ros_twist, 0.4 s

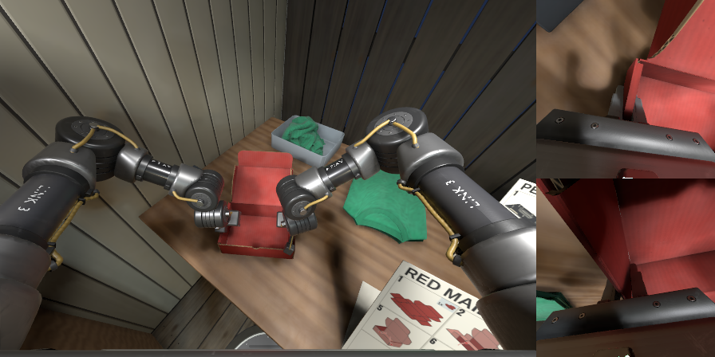R 494 -84 38, 48 -2 -88, 5 100 0, 16. L 505 142 27, 44 -3 -90, -6 -100 0, 9. Base. Head 0 48. Camera 126 0 664, 68 0 -74, 0 -100 0

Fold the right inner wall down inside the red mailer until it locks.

right_twist: {linear: {x: 0.000, y: -0.002, z: -0.008}, angular: {x: 0.00, y: 0.01, z: -0.01}}
right_gripper: {position: 0.000}
left_twist: {linear: {x: 0.000, y: 0.000, z: 0.000}, angular: {x: 0.00, y: 0.00, z: 0.00}}
left_gripper: {position: 0.006}
cmd_vel: {linear: {x: 0.000, y: 0.000}, angular: {z: 0.000}}
head: {pan: 0.00, tilt: 0.00}
